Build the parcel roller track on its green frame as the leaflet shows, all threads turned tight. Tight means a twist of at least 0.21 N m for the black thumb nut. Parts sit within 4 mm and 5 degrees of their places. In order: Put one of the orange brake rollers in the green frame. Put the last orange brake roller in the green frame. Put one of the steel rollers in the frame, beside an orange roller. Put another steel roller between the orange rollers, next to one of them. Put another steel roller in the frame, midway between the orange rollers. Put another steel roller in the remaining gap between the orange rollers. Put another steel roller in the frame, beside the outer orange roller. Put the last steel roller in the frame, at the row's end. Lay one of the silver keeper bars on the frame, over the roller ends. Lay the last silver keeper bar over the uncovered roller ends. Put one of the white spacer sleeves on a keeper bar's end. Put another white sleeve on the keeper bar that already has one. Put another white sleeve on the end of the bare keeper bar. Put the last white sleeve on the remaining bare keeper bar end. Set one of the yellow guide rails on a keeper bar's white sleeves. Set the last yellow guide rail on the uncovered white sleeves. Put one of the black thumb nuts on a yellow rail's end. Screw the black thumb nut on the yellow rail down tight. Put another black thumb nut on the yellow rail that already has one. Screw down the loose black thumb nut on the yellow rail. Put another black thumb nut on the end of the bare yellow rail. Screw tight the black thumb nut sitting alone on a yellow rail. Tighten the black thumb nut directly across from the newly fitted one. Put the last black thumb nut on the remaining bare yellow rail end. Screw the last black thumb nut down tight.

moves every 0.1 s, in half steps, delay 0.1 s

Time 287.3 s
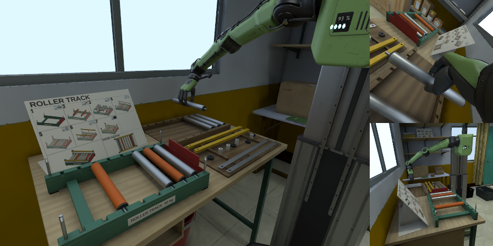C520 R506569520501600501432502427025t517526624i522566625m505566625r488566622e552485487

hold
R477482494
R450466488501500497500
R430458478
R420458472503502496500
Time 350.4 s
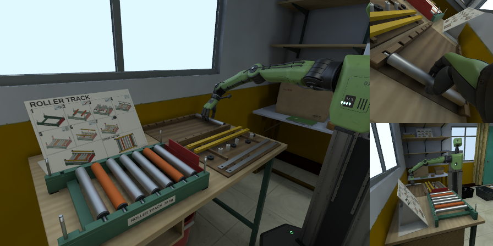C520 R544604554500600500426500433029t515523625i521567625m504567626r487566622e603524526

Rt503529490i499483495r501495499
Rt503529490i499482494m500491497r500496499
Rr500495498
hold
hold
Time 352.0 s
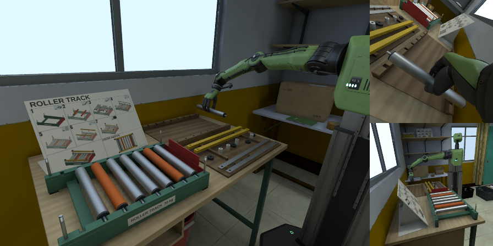C520 R544586555500600499426500433026t516525624i520566625m504566625r487566621e603509526

R502452499t501528490r501496499e499456498
R504452498e500456500
R503452496e500456500
R501452497e500456500
R501452497e499456498
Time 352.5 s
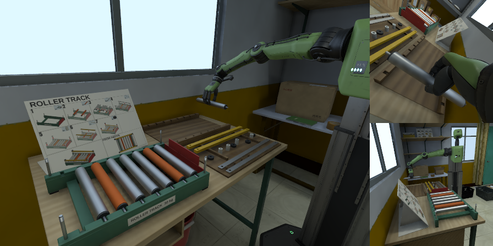C520 R544574555500600499426500433026t515525624i520566625m504566625r488566622e603496526

R501452497e500456500
R503452496e500456500
R502450499e499456498
R502452499e500456500
R501452497e500456500
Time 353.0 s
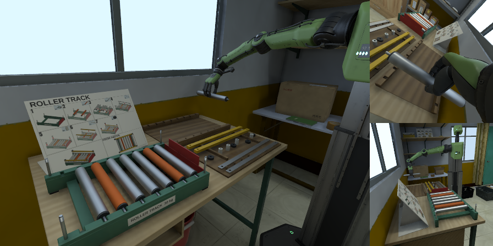C520 R544561555500600499426500433026t515525624i520566625m504566625r488566622e603484526

R503452496e500456500
R501450497e497456499
R502450499e500456500
R502450499e499456498
R503454496e500456500
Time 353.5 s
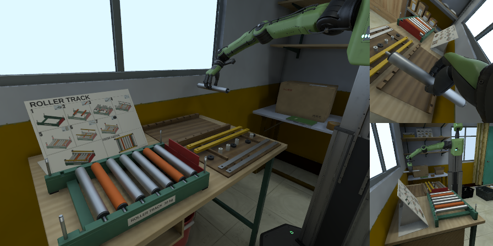C520 R544549555500600499426500433026t515525624i520566625m504566625r488566622e603471526

R503460496e500458500
R502468499e503464501
R502478499e500478500
hold
hold
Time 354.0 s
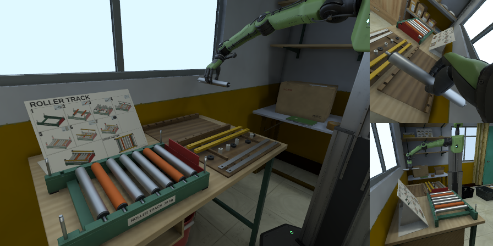C520 R545541554500600500425500433026t515525624i520566625m504566625r488566622e603461526

hold
Rt500528490r500495498 B503500504
R499494498 B512500514
B522501528
R489498492 B532501541
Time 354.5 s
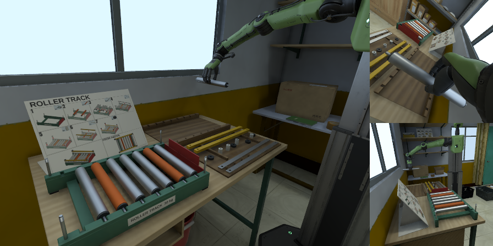C520 R539541551500600499427499431026t515525624i520566625m504566625r487565621e600461524

R485498490 B541502551
R491496491502498499500 B550503560
B555503567
B559504571
R503496496 B561504575
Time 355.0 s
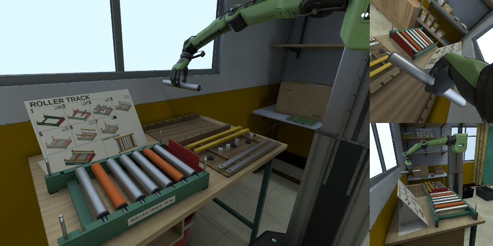C520 R490541505500600500445500417026t515525624i520566625m504566625r487565621e559461496

B561504574
B560504572
B556504569
B551503562
B544503553
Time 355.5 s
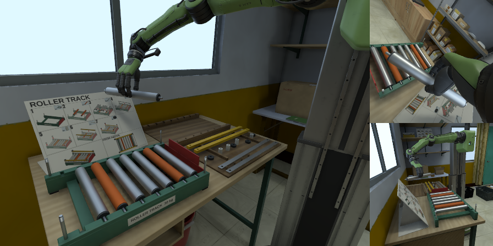C520 R445541434501600500470500405026t515525624i520566625m504566625r487566621e513461444

B537502544
B527501531
R505496509 B516501518
Rt499529490i501483495m500493498r500496499 B507501507
R506496511498502501500 B507501497
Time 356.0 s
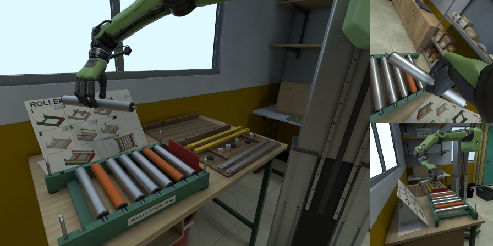C520 R431541398500600501482501402026t515525624i520566625m504566625r487566621e495461412

B516501490
B529500483
B540500475
R494500489 B549499469
B556499465
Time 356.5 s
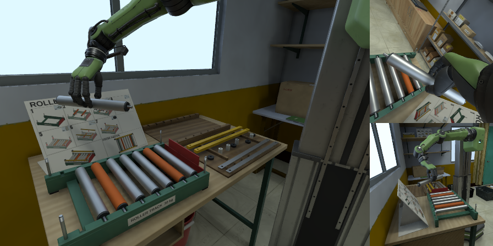C520 R426541397500600500476500403026t514525624i522566626m504567625r487567622e492461407

B561498462
B564498460
B566497459
R498498496 B565497461
Rt502529490r501494498 B561498464
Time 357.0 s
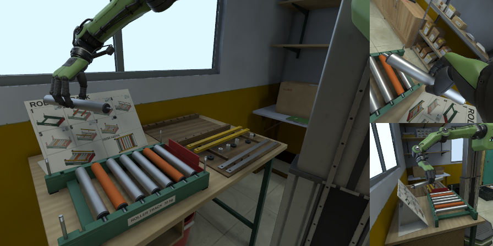C520 R414541395500600500463500407026t514525624i522566626m504567625r487567622e480461396

B555498468
B548498471
B539499477
B528499485
R502494499 B517499491
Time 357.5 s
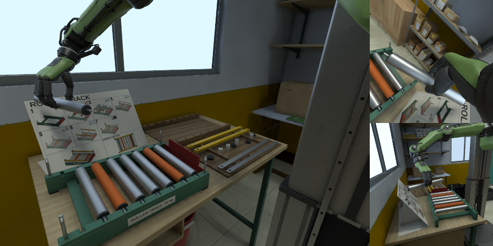C520 R404541393500600500453500412026t514525624i522566626m504567625r488567621e470461387

hold
hold
R505496502
hold
hold
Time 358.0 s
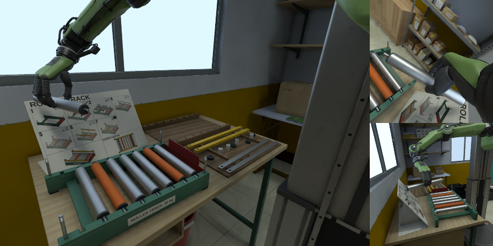C520 R403541394500600500452500412026t514525624i522566626m504567625r488567621e468461386

R498518483502504499500 B500500500
R501540468504508498500
R506554456505512497500
R509560450505514497500
R515562442504516498500
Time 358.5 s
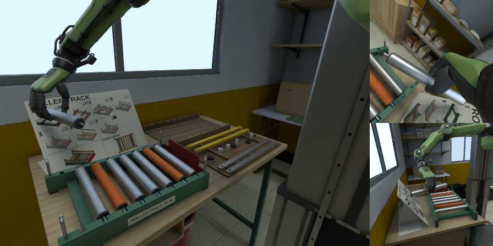C520 R404550386502600502446503416026t514525624i522566626m504567625r488567621e468461386

R520562440503516496500t503529490i498484495m501492497r500495498
R526556439504516495500
R531550438505514497500
R537544437504514498500
R544540438504516498500
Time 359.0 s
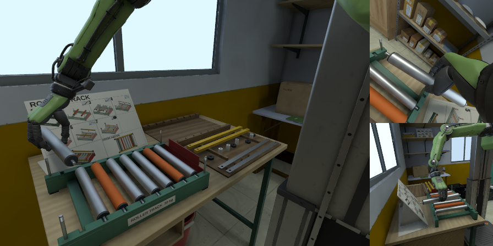C520 R411566370506600506435508425026t516525624i521566626m504566625r487566621e468461386

R545534440504516498500
R547528443504514498500
R544520451504512498500
R535512463502510499500
R518504479
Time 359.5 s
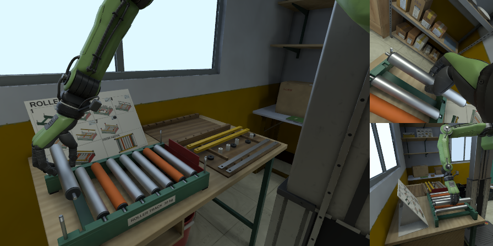C520 R423574355509599508425512435026t516525624i521566626m504566625r487566621e469461387

R508498494
R502498499
hold
hold
hold
R497496499499498498500
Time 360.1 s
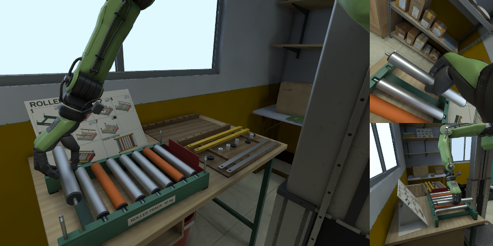C520 R425575354509599508424512436026t516525624i521566626m504566625r487566621e470462387

R498496501498498496500
R498496501496498497500
Rt500529490i500483494m500492497r501497499
hold
hold
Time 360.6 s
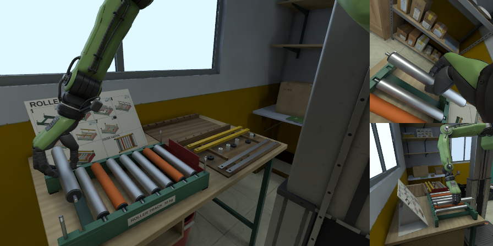C520 R425574354511599506426512434026t516525624i521566626m504566625r487566621e469461387

hold
hold
R500508500e496508497
R500522500e496524497
R499538498e500536500
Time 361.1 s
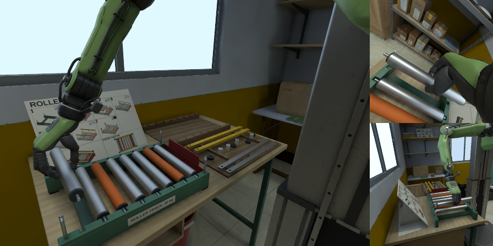C520 R425576354511599506426512434026t515525624i522566625m504566625r488567621e469462387

R499550498e504546503
R499554498e507550505
R499550498e504546503
R498550496e500544500
R496550497e500544500
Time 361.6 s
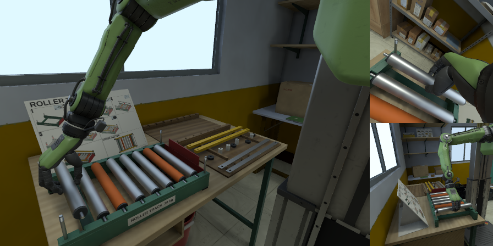C520 R425588354510599506425511435026t515525624i522566625m504566625r488567621e470474388

R496548497e497542499
R496538497t502529490i498484495e491536491
R496522497e492522493
Re496508497
hold
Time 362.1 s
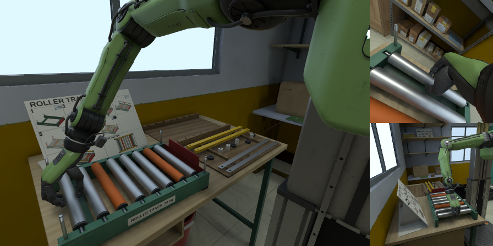C520 R425597354511599506426512434026t516525624i521566625m504566625r488566621e469485387

hold
hold
R500498500
hold
hold
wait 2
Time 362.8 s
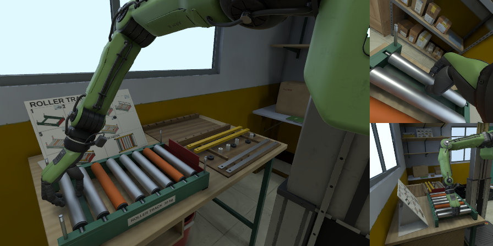C520 R425597354510599506426512434026t516525624i521566626m504566625r488566621e469484387

R501500497t500517496i500490498m500496499r500499500
Rt500502500i500499500m500499500r500499500
Rt500499500i500501500m500501500r500501500
Rt500498500i500503500m500503500r500503500
Rt500497500i500504500m500504500r500504500
Rt500497500i500505500m500504500r500505500
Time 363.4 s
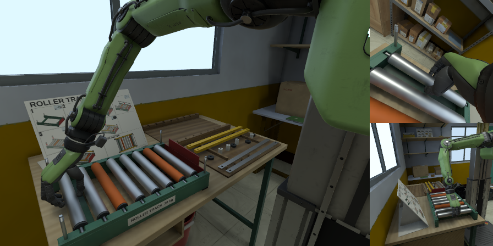C520 R425597354510599506426512434032t515522624i521568626m504568625r488568621e469484387

Rt500498500m500503500
Rt500500499
Rt500501500
Rr500501501
hold
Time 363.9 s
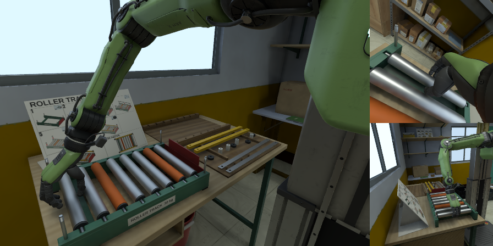C520 R425597354510599506426512434037t515520624i521573626m504572625r488572621e469484387

hold
hold
hold
hold
hold
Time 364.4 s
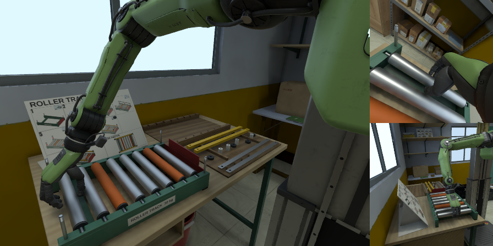C520 R425597354510599506426512434037t515521624i521573626m504572625r488573622e469484387

hold
hold
hold
hold
R500500500
R500492500e499492498
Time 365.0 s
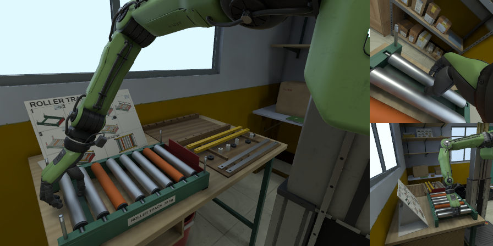C520 R425597354510599506426512434037t515521624i521573626m504572625r488573622e469485387

R500476500e499476498
R500462500e500462500
R502456499e500458500
R502462499e500462500
R500476500e500476500
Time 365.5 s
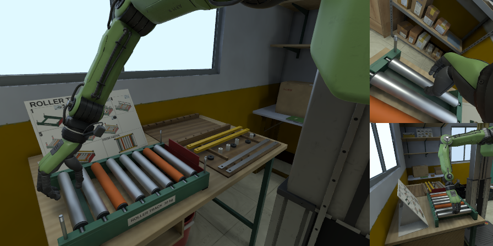C520 R425589354510599506426512434037t515521624i521573626m504572625r488573622e469477387

hold
R500500500
hold
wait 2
Ri500501500m500501500
Rt499493501i501509501m500506501r500494498
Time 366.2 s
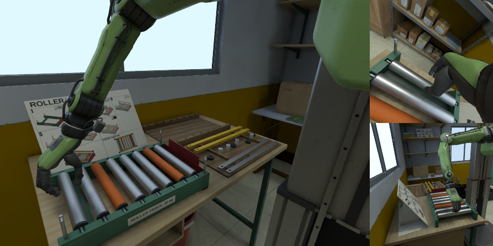C520 R425587354510599506426512434037t515521624i521573626m504572625r488573622e469475387

Rt499481501i502520501m501517501r500480486
Rt500472500i502528499m502526501r502470467
Rt501475498i502520498m502526499r502475454
Ri501512497m502517498r502490463
Rr500500483
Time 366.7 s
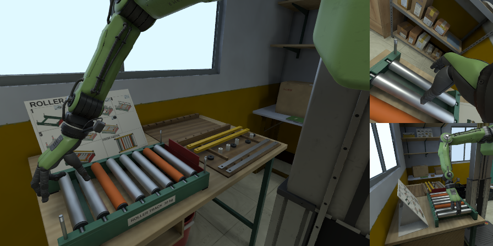C520 R425587354510599506426512434092t515493625i523602626m505599627r490541587e469475387

Rr500500494
Rr500500496
R500500500500504500500t499510501i500491501m500491500
R501502497501510502500t499517501i500488501m500488500
R502504495502518504500t500515501i500488500m500488500
